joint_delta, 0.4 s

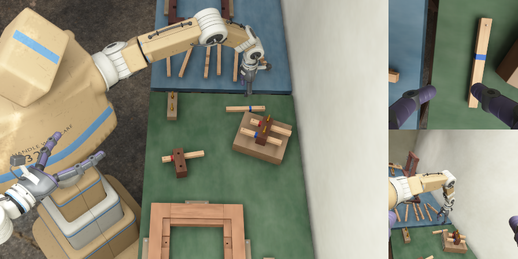R joints 86 20 -22 101 -70 31 163, 294 3 626, -25 96 -10, 90 27 34, 126, tips 0 -74 146, 0 74 147. L joints -53 117 -47 67 16 38 -91, 168 738 90, 0 0 -100, 87 -50 0, 39, tips 0 29 146, 0 -27 146. Torso joints 612. Base. Camera 813 -124 1495, -38 35 -85, 64 76 3

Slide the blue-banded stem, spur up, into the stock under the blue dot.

R499501501501500501500500 L503502496504501497500501t500501500i500500500 B489549446
